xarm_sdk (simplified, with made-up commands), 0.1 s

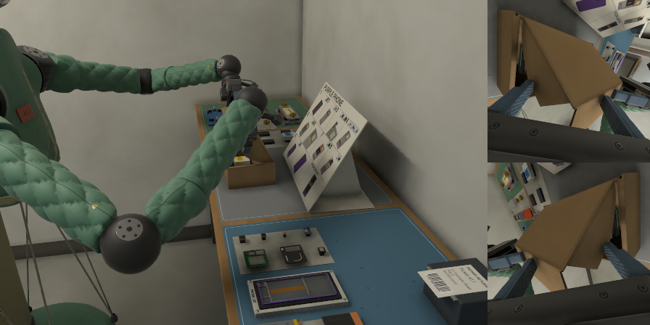R 767 23 170, -6 74 -67, 1 -67 -74, 109. L 754 170 171, 6 -74 -67, 11 -66 74, 108. Base. Camera 686 -1261 650, 5 91 -41, 100 -8 -4
right.set_servo_cartesian([766.7, 23.2, 170.2, -132.2, 1.9, 3.2])
right.set_gripper_position(840)
left.set_servo_cartesian([754.2, 170.1, 170.9, 132.3, 2.1, 6.8])
left.set_gripper_position(833)
base.move(0.0, 0.0, 0.0)

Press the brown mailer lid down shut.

right.set_servo_cartesian([752.8, 19.0, 154.2, -135.6, 0.4, 4.7])
right.set_gripper_position(832)
left.set_servo_cartesian([739.1, 172.3, 155.7, 135.3, 0.4, 5.3])
left.set_gripper_position(832)
